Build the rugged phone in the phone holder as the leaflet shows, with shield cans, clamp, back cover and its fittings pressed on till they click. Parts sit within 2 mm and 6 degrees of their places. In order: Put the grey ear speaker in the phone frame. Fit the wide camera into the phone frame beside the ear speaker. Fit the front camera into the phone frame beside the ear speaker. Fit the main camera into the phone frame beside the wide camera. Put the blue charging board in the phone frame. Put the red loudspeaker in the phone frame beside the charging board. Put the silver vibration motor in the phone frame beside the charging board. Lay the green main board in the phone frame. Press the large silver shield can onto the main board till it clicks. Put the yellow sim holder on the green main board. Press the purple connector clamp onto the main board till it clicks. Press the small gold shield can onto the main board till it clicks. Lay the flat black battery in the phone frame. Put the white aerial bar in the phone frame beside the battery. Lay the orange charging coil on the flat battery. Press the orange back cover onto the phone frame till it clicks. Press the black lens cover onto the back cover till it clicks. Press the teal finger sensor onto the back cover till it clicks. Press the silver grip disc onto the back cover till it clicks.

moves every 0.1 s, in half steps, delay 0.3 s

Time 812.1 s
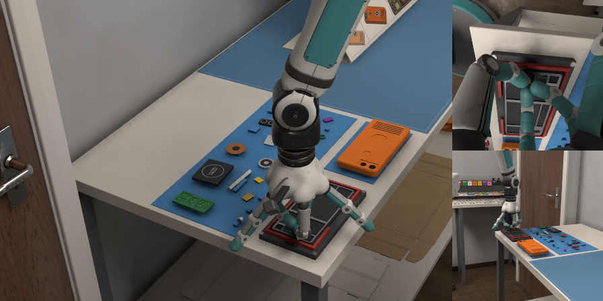C535 R518712497500600500485501599005t500489633i613463629m507508633r494508633l387463629e566559494

hold
Rt500498500m499501500r500501500
R503498499500494500500t500495500m501504500r498504500
R503498499500484500500t500493500m503505500r497505500
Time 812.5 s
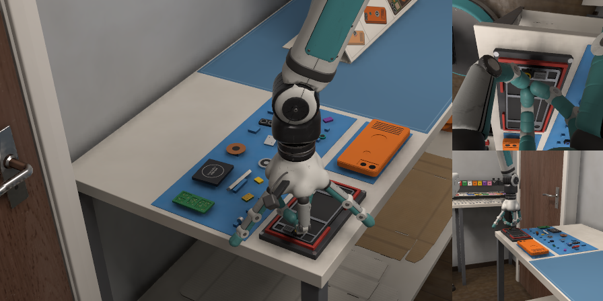C535 R518710497500600500485501599005t500490633i613463629m507508633r494508633l387463629e567558494

R503498499500472500500t500495500
R504498502500460500500r498503500
R504498502500448500500
R503498499500438500500
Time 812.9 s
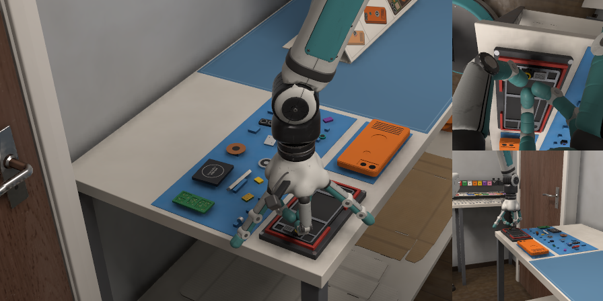C535 R518710497500600500480501598012t500486633i613463629m508511633r492511633l387463629e567558494

R503498499500428500500
R503498499500420500500
R503498499499412502500
R503498499499406502500
